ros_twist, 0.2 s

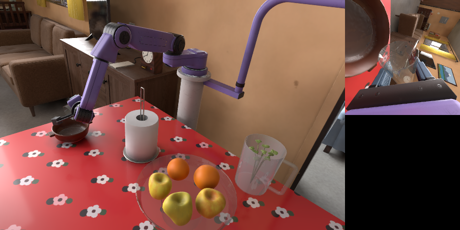R 494 -176 116, -30 -89 -33, 33 -43 84, 60. Camera 792 610 560, -64 -58 -51, -71 70 9

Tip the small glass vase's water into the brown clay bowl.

twist: {linear: {x: -0.037, y: -0.012, z: -0.018}, angular: {x: 0.21, y: -0.67, z: 0.01}}
gripper: {position: 0.044}
